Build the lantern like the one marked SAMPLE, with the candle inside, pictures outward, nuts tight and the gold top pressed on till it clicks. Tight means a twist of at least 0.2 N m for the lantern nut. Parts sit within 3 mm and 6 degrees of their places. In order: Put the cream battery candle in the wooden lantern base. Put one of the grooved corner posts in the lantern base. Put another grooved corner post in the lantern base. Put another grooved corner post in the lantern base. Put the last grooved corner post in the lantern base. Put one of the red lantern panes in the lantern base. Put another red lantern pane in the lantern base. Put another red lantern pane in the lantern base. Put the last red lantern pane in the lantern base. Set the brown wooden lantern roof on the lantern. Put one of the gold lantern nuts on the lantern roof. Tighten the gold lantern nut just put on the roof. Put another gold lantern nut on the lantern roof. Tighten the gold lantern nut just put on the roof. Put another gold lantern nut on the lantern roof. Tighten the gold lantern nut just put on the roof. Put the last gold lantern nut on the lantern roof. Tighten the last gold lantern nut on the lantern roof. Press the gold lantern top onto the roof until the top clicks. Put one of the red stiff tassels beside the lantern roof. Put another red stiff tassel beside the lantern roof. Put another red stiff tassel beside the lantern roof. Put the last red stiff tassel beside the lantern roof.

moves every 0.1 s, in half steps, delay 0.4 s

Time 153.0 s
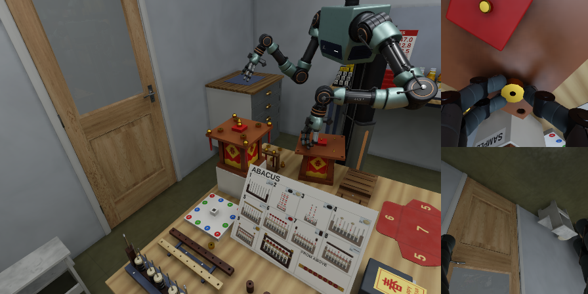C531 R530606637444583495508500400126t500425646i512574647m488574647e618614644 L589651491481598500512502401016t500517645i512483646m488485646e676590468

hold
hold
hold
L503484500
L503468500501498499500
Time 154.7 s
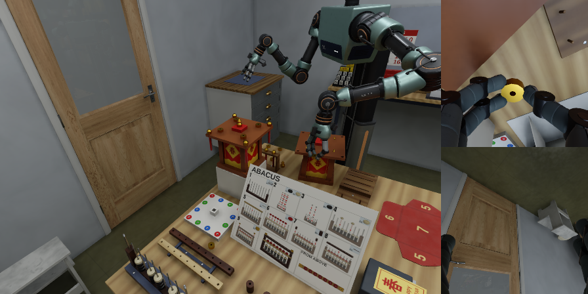C531 R530606636444583495509500400126t500425646i512574647m488574647e618614645 L590651464490599493539497408016t500517645i512483646m488485646e669564452

L555552403500472506500
L557554404499472504500
L557552404497472506500
L555552405497472506500
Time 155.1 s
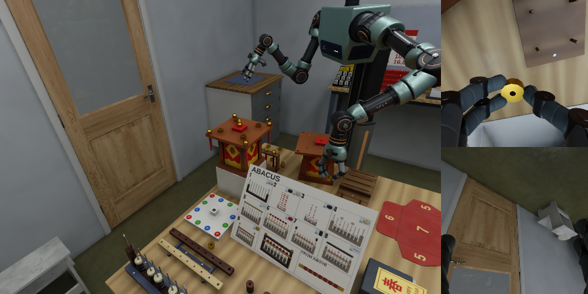C531 R530606637444583495509500400126t500425646i512574647m488574647e618614645 L601666440491599490561498421016t500517645i512483646m488485646e671562452

L554552407499472504500
L548552415499476504500
L540548432497480503500
L527542453497486503500
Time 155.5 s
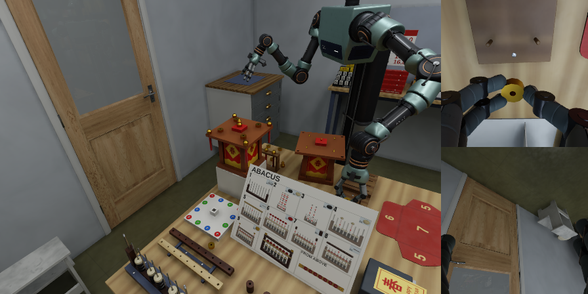C531 R530606636444583495509500400126t500425646i512574647m488574647e618614645 L611676422490599489574500433016t500517645i512483646m488485646e674569455

L514532477497492500500
L506526494
L503520500
L501516501
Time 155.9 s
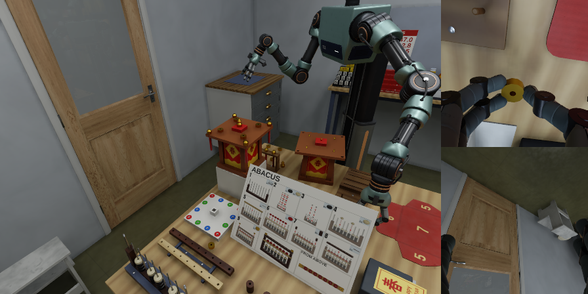C531 R530606636444583495509500400126t500425646i512574647m488574647e618614645 L621687404489598486585502447016t500517645i512483646m488485646e669584462

L501508501
hold
hold
hold
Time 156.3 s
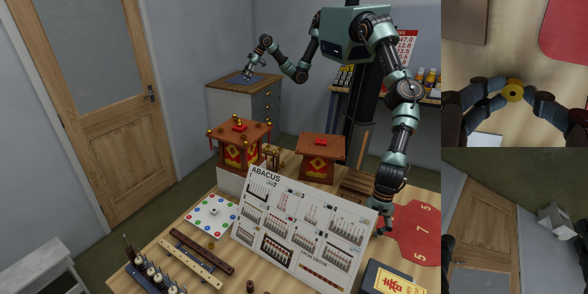C531 R530606637444583495508500400126t500425646i512574647m488574647e618614645 L623694401489598485587502450016t500517645i512483646m488485646e661590465

Lt500495499i500504499m500504499
L501496504t500501500i500501500m500501500
Lt500501500i500498500m500498500
Lt500502500i500497500m500497500
